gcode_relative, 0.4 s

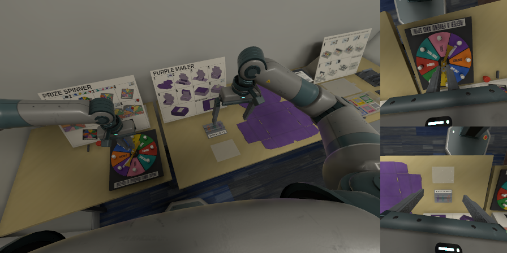R 462 -243 1019, 0 0 -100, 0 100 0, 128. L 468 220 897, 0 0 -100, -9 100 0, 17. Base. Camera 125 -12 1518, 55 -9 -83, -17 -99 0

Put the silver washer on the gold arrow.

T2 G91 G1 X-3.3 Y0.6 Z-22.2 A-0.1 B-0.4 C0.0 S0.4
